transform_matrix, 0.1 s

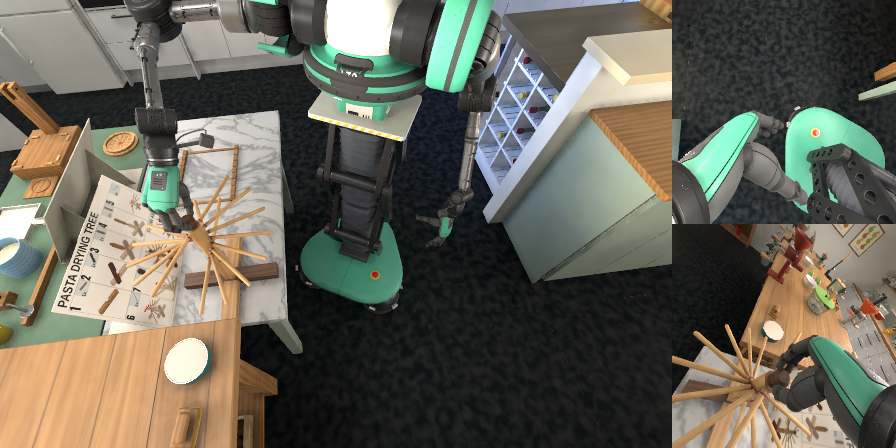R 475 -262 1119, 1 0 -100, 96 28 1, 24, tips 14 28 124, 24 67 125, 6 68 125, -10 43 56, -22 42 51. L -1 282 657, -5 -69 -72, -48 -62 62, 96, tips 15 12 123, 21 -106 124, 4 -106 125, -13 -107 122, -28 -104 102. Base. Camera 698 232 1718, -48 -23 -85, -39 92 -3
right matrix: -0.282 0.959 0.007 0.475 0.959 0.282 -0.002 -0.262 -0.004 0.006 -1.000 1.119; gripper: 0.024; thumb: 0.014 0.028 0.124; index: 0.024 0.067 0.125; middle: 0.006 0.068 0.125; ring: -0.010 0.043 0.056; little: -0.022 0.042 0.051
left matrix: 0.874 -0.483 -0.054 -0.001 -0.383 -0.616 -0.689 0.282 0.299 0.623 -0.723 0.657; gripper: 0.096; thumb: 0.015 0.012 0.123; index: 0.021 -0.106 0.124; middle: 0.004 -0.106 0.125; ring: -0.013 -0.107 0.122; little: -0.028 -0.104 0.102
base: 0.000 0.000 0.000

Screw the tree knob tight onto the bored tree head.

right matrix: -0.197 0.980 0.007 0.475 0.980 0.197 -0.002 -0.262 -0.004 0.006 -1.000 1.120; gripper: 0.009; thumb: 0.019 0.052 0.115; index: 0.022 0.054 0.121; middle: 0.006 0.056 0.120; ring: -0.010 0.043 0.055
